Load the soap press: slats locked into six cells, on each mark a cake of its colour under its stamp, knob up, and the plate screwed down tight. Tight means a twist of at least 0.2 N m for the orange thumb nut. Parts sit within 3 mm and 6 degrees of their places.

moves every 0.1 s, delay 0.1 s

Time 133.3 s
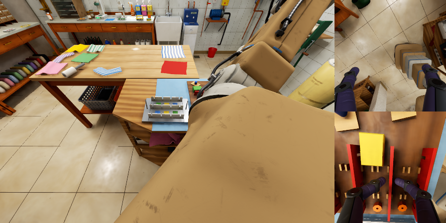C550 R575628363500600500499500400018t500483646i500517647e575507336 L385555195500600500551500586126t500575646i500426647e417479149 E440550

hold
hold
Rt500504500i500495500
hold
Rt500504500i500495500
Rt500504500i500495500
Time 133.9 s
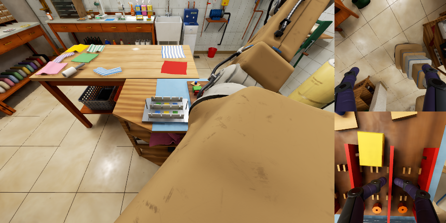C550 R575629363500600500499500400011t500486646i500514647e575507337 L385556195500600500551500586126t500575646i500426647e417479149 E440550

Rt500504500i500495500
Rt500504500i500495500
Rt500504500i500495500
Rt500504498i500493497
Rt500512494i500480490
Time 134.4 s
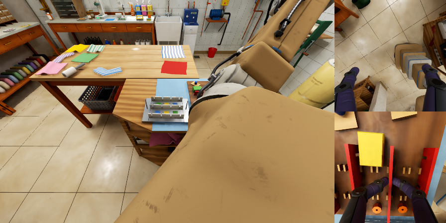C550 R575628363500600500499500400003t500490646i500510648e575507337 L385556195500600500551500586126t500575646i500426647e418479149 E440550

Rt500520488i500470480
R500495499t500522487i500468479
R500489499t500522488
R501479499
R500467499
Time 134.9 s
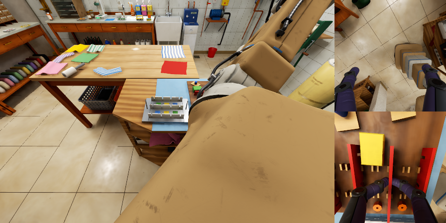C550 R575626363500600500499500400000t500492645i500508646e575506336 L385556195500600500551500586126t500575646i500426647e417479149 E440550

R497459499500498500500
R491455499500493500500
R482459501500486500500
R470467503500477500500
R462477504499470500500
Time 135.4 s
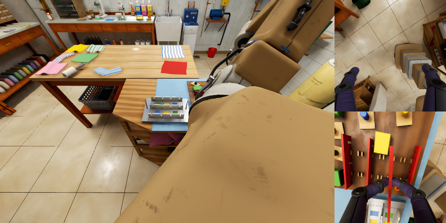C550 R569606364501600501513501401000t500492645i500508646e571492328 L384556195500600500551500586126t500575646i500426647e417479149 E440550

R457485505499466501500
R455492505499465501500
R456496505500466501500
R454498504500465501500
R455499505500465501500e486506516
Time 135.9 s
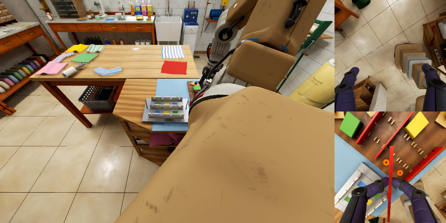C550 R547601367500600500567500426000t500492645i500508646e561487331 L385556195500600500551500586126t500575646i500426647e418479149 E440550

R455500505500465500500e485508518
R456501505500466501500e479507518
R458505504500467501500
R463509504500472501500
R472515503501478501500
